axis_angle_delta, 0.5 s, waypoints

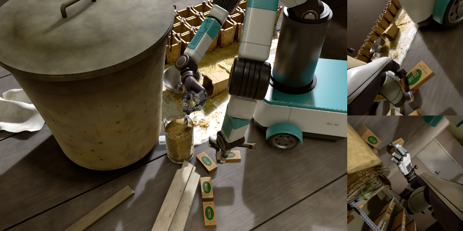R 372 295 263, 26 97 2, -95 26 -20, 0, tips 15 41 121, 23 53 121, 6 55 123, -8 29 64, -17 31 56. L 237 342 86, 10 15 -98, -25 96 12, 36, tips 15 -19 122, 24 -71 123, 6 -71 122, -8 -28 65, -16 -31 57. Camera 183 1193 1204, 18 -67 -72, -98 -22 -4

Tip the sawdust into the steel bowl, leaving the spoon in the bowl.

right position: 0.0 0.0 0.0; rotation: -0.15 0.99 0.00 0.5; thumb: 0.1 0.9 -0.3; index: 0.0 -0.5 -0.1; middle: 0.0 -0.4 -0.2; ring: 0.0 0.0 -0.1; little: 0.0 0.0 0.1
left position: 0.0 0.0 -0.1; gripper: 2.2; thumb: 0.1 -1.0 -0.2; index: -0.1 0.8 -0.1; middle: 0.0 0.4 -0.1; ring: 0.0 0.0 -0.2; little: 0.1 0.0 0.1
